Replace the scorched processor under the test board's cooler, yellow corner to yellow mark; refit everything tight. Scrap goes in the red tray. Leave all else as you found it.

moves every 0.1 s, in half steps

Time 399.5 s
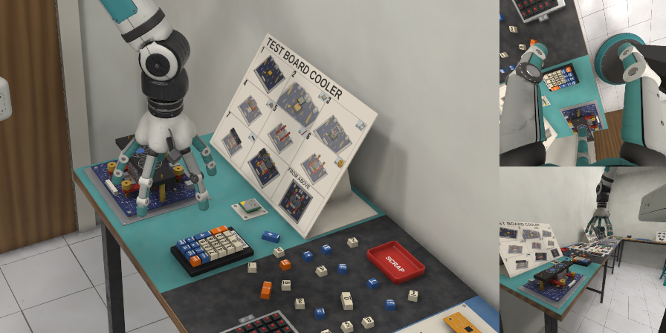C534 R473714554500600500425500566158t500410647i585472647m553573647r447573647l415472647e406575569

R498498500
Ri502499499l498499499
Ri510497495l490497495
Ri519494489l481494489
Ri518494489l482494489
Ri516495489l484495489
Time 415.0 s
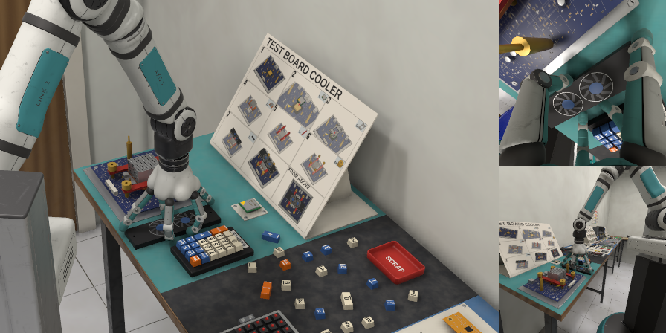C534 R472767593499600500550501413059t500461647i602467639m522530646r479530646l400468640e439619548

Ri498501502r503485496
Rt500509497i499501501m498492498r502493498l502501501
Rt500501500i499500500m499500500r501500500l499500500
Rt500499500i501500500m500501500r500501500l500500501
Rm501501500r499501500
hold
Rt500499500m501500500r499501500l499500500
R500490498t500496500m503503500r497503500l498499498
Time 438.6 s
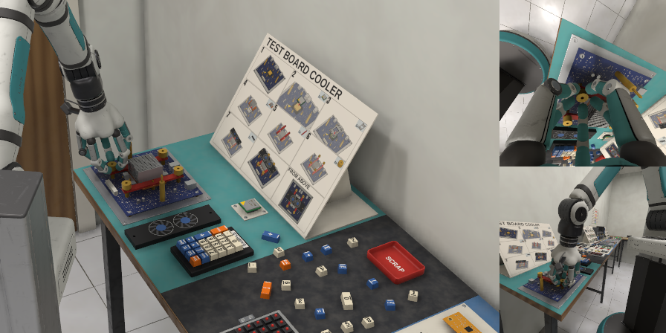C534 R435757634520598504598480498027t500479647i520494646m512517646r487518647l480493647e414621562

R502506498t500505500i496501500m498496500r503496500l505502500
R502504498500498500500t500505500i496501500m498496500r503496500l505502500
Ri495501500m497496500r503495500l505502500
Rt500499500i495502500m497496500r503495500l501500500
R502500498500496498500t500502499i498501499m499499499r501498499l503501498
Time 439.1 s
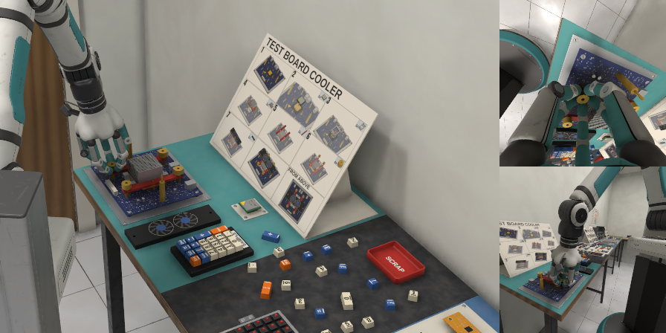C534 R434758634520598504598480499018t500482647i516495648m510514647r490513648l483495648e414622563

R502500498496478499500t500507496i492503495m495493495r505493495l510503494
R500500498489454498500t500513493i486505490m492488491r509488490l516506490
R502500498485428497500t500514492i482505488m490485488r511485488l519506488
R502498498481408498500t500513493i483505489m490485489l518506489
R502496498479400496500i484504491m491485490
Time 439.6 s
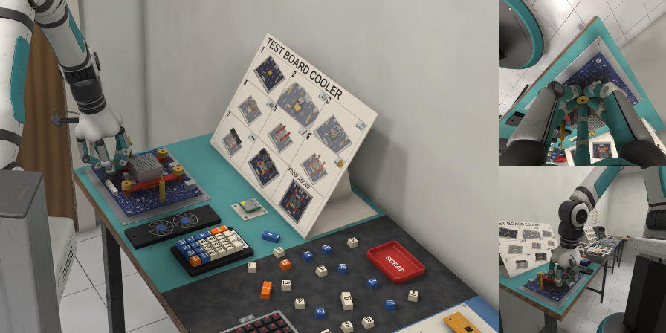C534 R434758634520598504586480548015t500484646i515496645m508513646r491512646l485495646e414622563

R502496498479398496500r511486489
R502496498479396496500m492485491
R502496498479396496500
R502498498478396494500
R502498498478398494500
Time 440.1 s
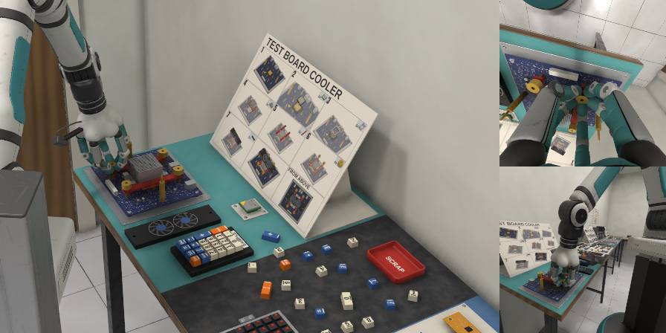C534 R434758634520598504509494599015t500484646i515495645m507512645r490512646l484495647e414622563

R504496497478398494500m494486491r512487489l519506488
R504496497478396494500
R504498497478396494500
R504498497478398494500
R504496497478398494500i484504491m495487493r512488490
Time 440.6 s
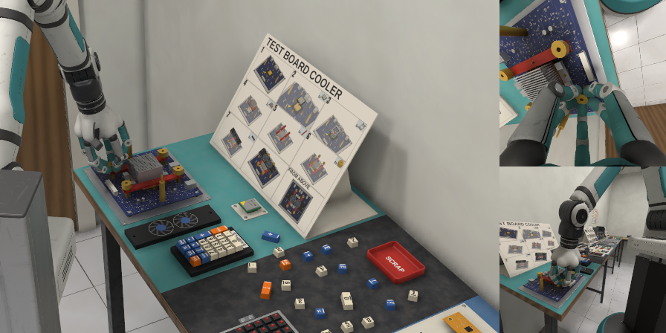C534 R434758634520598504425512565014t500483647i515495646m507512644r491511645l484495647e414622563

R504496497478396494500
R504498497478396494500
R504498497478398494500
R504498499478398494500t499514492r510488492
R506498499478396494500
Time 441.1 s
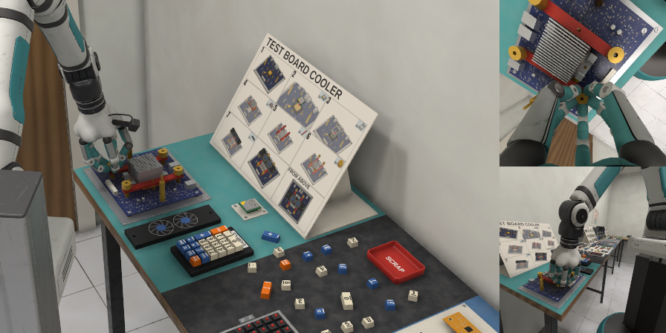C534 R434758634520598504406520474014t500483647i516494646m509511645r492511645l485495646e414622563

R506496499478396494500i482505489l519505489
R504498499478398494500
R504498499478398494500
R504498499481400496500i481505488r507488492l518504489
R506498499483416497500
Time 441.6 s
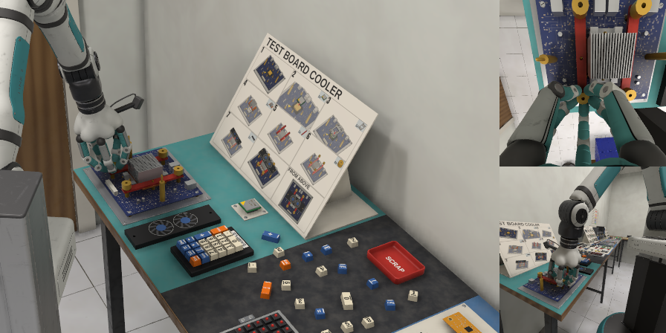C534 R434758634520598504467510406014t500484646i516494647m511511646r494512645l486495646e414622563

R506498499487436497500
R504498499493464497500i480505487m491488492r506487493l517504490
hold
hold
hold
R504496499t500507497i489503494m495493496r503493497l509502496
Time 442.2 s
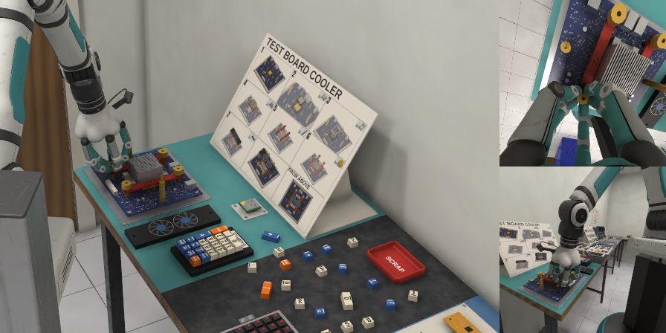C534 R434758634520598504497504400015t500484646i516494647m511512646r493512645l486495646e414622563

Rt500501500i499500500m500499500r500499500l501500500
R504494499t500499500i501500500m500501500r500501500l499500500
R504492499502504498500m500501499
R504490499506524499500t500499499i501500499m501500499r500500499l500500499
R502490500511548502500m501501499r500500499l500499499
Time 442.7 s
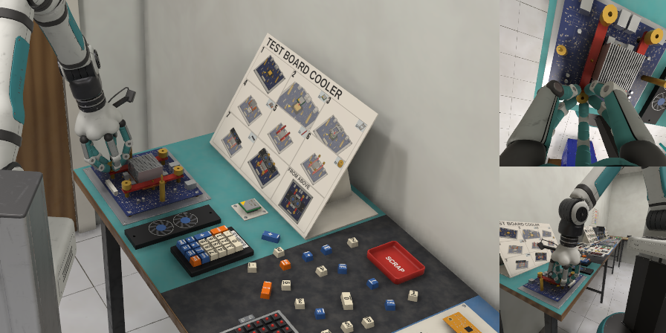C534 R434757634520598504485507401019t500482646i518494647m512513646r492515646l483494647e414621562

R502494500515574503500t500497500i503499500m502502500r499501499l499499499
R502496500519592504500t500498500
R502498498521600504500r499501499l499499499
R502498498521602504500
R502498498521604504500r499500499
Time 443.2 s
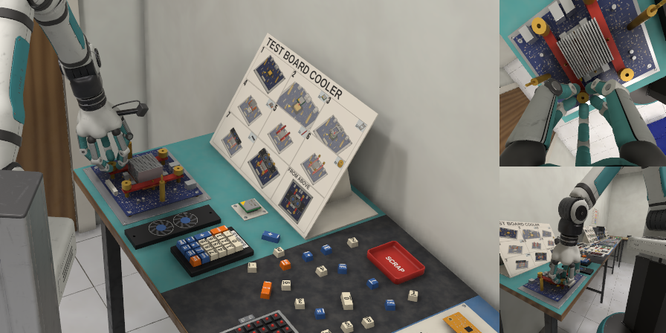C534 R435756634520598504416519449024t500480646i520493647m513515646r490517645l482493645e414621562

R500500498521604504500r499500500l499500501
R500500498521602504500t500499500m500501500r499500501l499500501
R502498498523602503500r499500501l499500501
R502498498523604503500m500502500r498500501l499500500
R502498498521604504500
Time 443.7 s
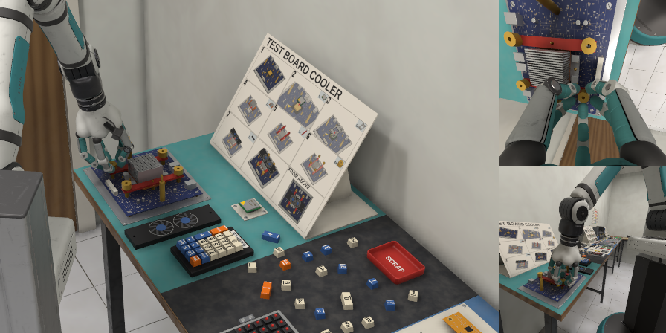C534 R435756634521598504411517543025t500479646i520493647m513516646r488517646l481493646e414621561

R502498500521602504500m500501501r499501501
R502498500521602504500
R500498498522604506500
R500498498522604506500
R502498498521602504500
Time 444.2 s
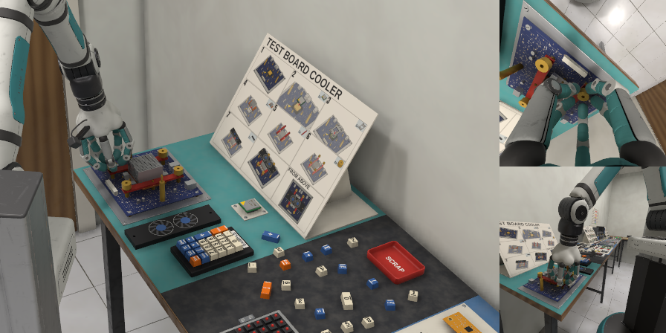C534 R434756634520598504474501597027t500479646i520493647m513517647r488517647l480493646e414621562

R502500498521602504500
R502500498523602503500
R502498498523604503500
R502498498521604504500
R502498498521602504500
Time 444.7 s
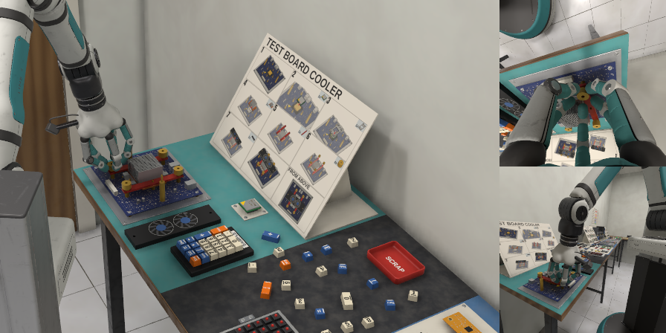C534 R435756634521598504570482569027t500479646i520493647m513517647r488517647l480493646e414621562

R502498498521602504500
R500498498521600504500
R500502500519584504500
R502504500515562503500
R502502498509534502500
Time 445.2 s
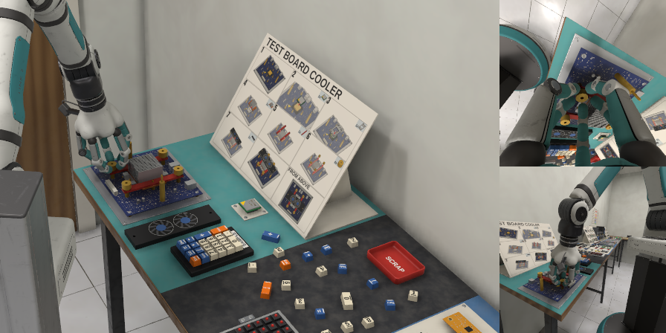C534 R435757634520598504598480501027t500479646i520493647m513517647r488517647l480493646e414621562

R501500496502512502500
R502498498500502500500
hold
hold
R500502498t500501500i497501499m498498499r501498500
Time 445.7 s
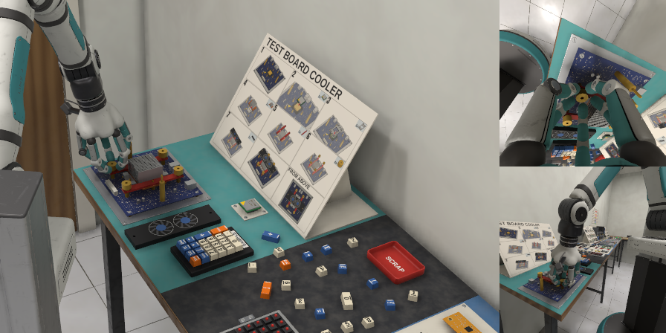C534 R435757634520598504598480498027t500479646i520493647m513517647r488517647l480493646e414621562

R500506498t500504500i494502499m496496499r503496500l504502500
R502504498500498500500i495502500m496496500r503496500
R502500498t500504500i496502500m497497500r503495500
Rt500501500i500501500m497496500r503495500l504501500
R502498498500496500500i497501499m499498499r501498499l501500500
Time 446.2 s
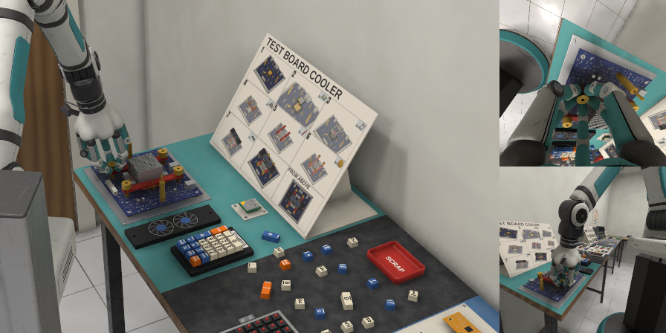C534 R434758634520598504598480499018t500482647i517495647m510513647r491514648l483494647e414622563

R502498498496478499500t500506497i491503495m495493495r505493495l508502496
R502500498489454498500t500510494i484505491m491488491r509488490l513505491
R502500498485428497500t500511494i483505490m491487491r510487490l515506491
R502498498481408496500
R502496498479400496500t500511494i483504490m491487490r510486490l514506491
